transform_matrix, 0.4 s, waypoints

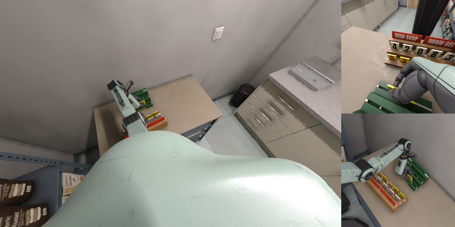R 684 40 98, 42 -39 -82, -91 -15 -40, 0, tips 24 36 149, 27 56 144, 7 43 87, -12 40 81. Camera 93 -20 889, 46 -15 -87, -31 -95 0
matrix: -0.034 -0.906 0.422 0.684 -0.908 -0.148 -0.391 0.040 0.417 -0.396 -0.818 0.098; gripper: 0.000; thumb: 0.024 0.036 0.149; index: 0.027 0.056 0.144; middle: 0.007 0.043 0.087; ring: -0.012 0.040 0.081

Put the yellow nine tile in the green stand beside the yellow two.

matrix: -0.043 -0.908 0.418 0.687 -0.908 -0.139 -0.395 0.043 0.417 -0.396 -0.818 0.093; thumb: 0.025 0.039 0.148; index: 0.027 0.055 0.144
